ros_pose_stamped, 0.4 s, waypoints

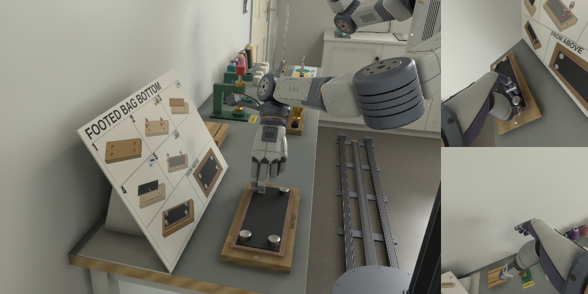R 543 -362 459, 49 66 -57, 75 -65 -11, 96, tips 15 -12 123, 21 106 124, 4 106 125, -13 107 122, -28 104 102. L 526 240 44, 0 0 -100, -14 -99 0, 25, tips 14 -27 124, 23 -67 125, 7 -67 125, -10 -40 66, -21 -39 59. Base. Camera 576 1036 515, 5 -90 -43, -100 -6 2
right_pose: {position: {x: 0.5435, y: -0.3615, z: 0.4592}, orientation: {x: -0.817, y: -0.344, z: -0.399, w: 0.233}}
right_gripper: {position: 0.0960}
right_thumb: {thumb_x: 0.0149, thumb_y: -0.0120, thumb_z: 0.1231}
right_index: {index_x: 0.0211, index_y: 0.1056, index_z: 0.1242}
right_middle: {middle_x: 0.0039, middle_y: 0.1063, middle_z: 0.1253}
right_ring: {ring_x: -0.0125, ring_y: 0.1067, ring_z: 0.1216}
right_little: {little_x: -0.0281, little_y: 0.1044, little_z: 0.1022}
left_pose: {position: {x: 0.5258, y: 0.2404, z: 0.0438}, orientation: {x: -0.997, y: 0.071, z: -0.001, w: 0.002}}
left_gripper: {position: 0.0250}
left_thumb: {thumb_x: 0.0144, thumb_y: -0.0269, thumb_z: 0.1242}
left_index: {index_x: 0.0235, index_y: -0.0673, index_z: 0.1251}
left_middle: {middle_x: 0.0069, middle_y: -0.0665, middle_z: 0.1254}
left_ring: {ring_x: -0.0098, ring_y: -0.0404, ring_z: 0.0658}
left_little: {little_x: -0.0211, little_y: -0.0388, little_z: 0.0592}
base: {forward: 0.0000, left: 0.0000, turn_left: 0.000}

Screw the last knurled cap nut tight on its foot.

right_pose: {position: {x: 0.5441, y: -0.3617, z: 0.4588}, orientation: {x: -0.815, y: -0.350, z: -0.396, w: 0.236}}
left_pose: {position: {x: 0.5259, y: 0.2405, z: 0.0433}, orientation: {x: -0.995, y: 0.099, z: -0.001, w: 0.002}}
left_gripper: {position: 0.0155}
left_thumb: {thumb_x: 0.0154, thumb_y: -0.0319, thumb_z: 0.1242}
left_index: {index_x: 0.0235, index_y: -0.0633, index_z: 0.1251}
left_middle: {middle_x: 0.0058, middle_y: -0.0615, middle_z: 0.1254}
left_ring: {ring_x: -0.0098, ring_y: -0.0406, ring_z: 0.0655}
left_little: {little_x: -0.0216, little_y: -0.0389, little_z: 0.0585}
base: {forward: 0.0001, left: 0.0006, turn_left: 0.000}
